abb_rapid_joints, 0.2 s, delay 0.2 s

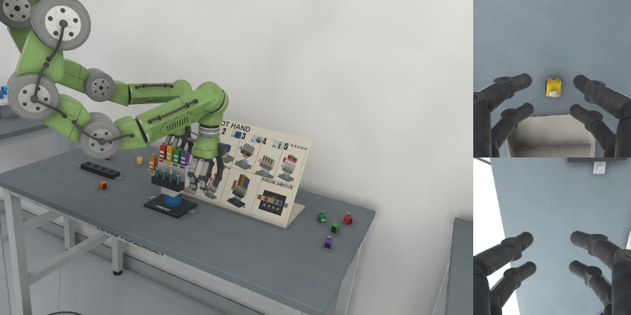R joints 11 -22 62 72 121 146 87, 446 -270 930, 0 0 -100, 92 40 0, 38, tips 19 -27 146, 18 27 147, -18 27 146, -18 -27 146. L joints -6 23 30 37 36 -111 -121, 602 139 847, -2 0 -100, 96 28 -2, 43, tips 18 29 146, 18 -29 146, -18 -28 147, -18 29 146. Torso joints 776. Base. Camera -215 -1173 1442, 61 71 -35, 78 -62 9
T_ROB_R: MoveAbsJ [11.2,-22.1,62.0,72.4,121.2,146.3,86.6], vmax, fine, tool0;
T_ROB_R: g_MoveTo 37.9;
T_ROB_R: Set_thumb [18.8,-26.8,146.5];
T_ROB_R: Set_index [18.4,27.1,146.6];
T_ROB_R: Set_middle [-18.4,26.7,146.3];
T_ROB_R: Set_ring [-18.4,-26.5,146.3];
T_ROB_L: MoveAbsJ [-6.3,23.0,30.4,36.6,36.3,-111.0,-121.3], vmax, fine, tool0;
T_ROB_L: g_MoveTo 42.7;
T_ROB_L: Set_thumb [18.4,29.4,146.4];
T_ROB_L: Set_index [18.4,-29.3,146.3];
T_ROB_L: Set_middle [-18.4,-28.5,146.6];
T_ROB_L: Set_ring [-18.4,28.7,146.4];
Set_torso [775.6];
Set_base [0.0,0.0,0.0];

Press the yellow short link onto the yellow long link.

T_ROB_R: MoveAbsJ [11.2,-22.0,62.0,72.2,121.2,146.3,86.6], vmax, fine, tool0;
T_ROB_R: Set_thumb [18.8,-27.2,146.5];
T_ROB_R: Set_index [18.4,27.5,146.6];
T_ROB_R: Set_middle [-18.4,26.2,146.3];
T_ROB_R: Set_ring [-18.4,-26.8,146.4];
T_ROB_L: MoveAbsJ [-6.6,23.0,29.5,37.0,35.0,-108.8,-122.2], vmax, fine, tool0;
T_ROB_L: g_MoveTo 42.3;
T_ROB_L: Set_index [18.4,-29.4,146.3];
T_ROB_L: Set_middle [-18.4,-28.3,146.4];
T_ROB_L: Set_ring [-18.4,28.4,146.5];
Set_base [0.1,0.1,0.0];
